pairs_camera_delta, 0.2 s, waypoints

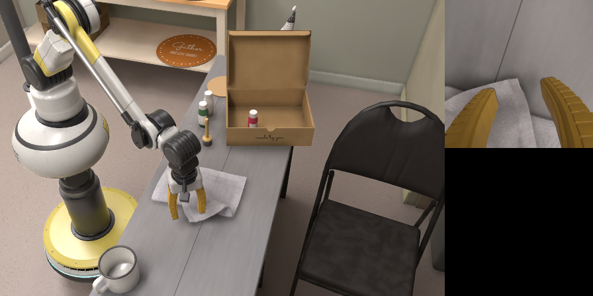R -99 186 1242, 0 71 70, -97 18 -18, 59. Camera 1054, 0 -71 -70

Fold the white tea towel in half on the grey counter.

position x=+0 y=+3 z=-1 rotation rx=-0.2 ry=-0.4 rz=-0.5 grip=-1
